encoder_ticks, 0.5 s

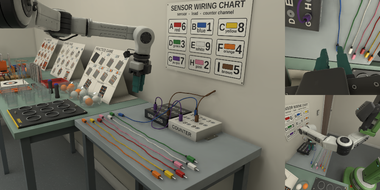R joints -63 83 96 80 -78 -88 46, 817 217 142, -6 13 -99, -90 -43 0, 21. Torso joints 482. Base. Camera 289 -680 418, 50 82 -28, 85 -52 0
1327,2995,3141,2962,1157,1042,2573,21,482,0,0,2048

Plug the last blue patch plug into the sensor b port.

1461,2995,3330,2938,1415,893,2525,21,482,0,0,2048
